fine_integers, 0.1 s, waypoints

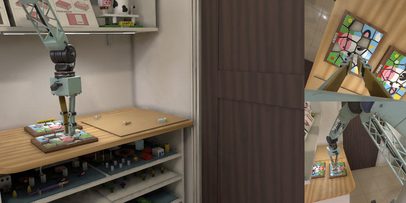R 700 434 50, 0 0 -100, -29 96 0, 17. Base. Camera 111 -885 425, 62 76 -18, 77 -64 -3
69951,43415,4965,-4527,31082,-33,1746,0,0,0

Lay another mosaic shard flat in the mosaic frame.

70750,43716,5865,-4728,31033,-10,2127,-40,-2,0
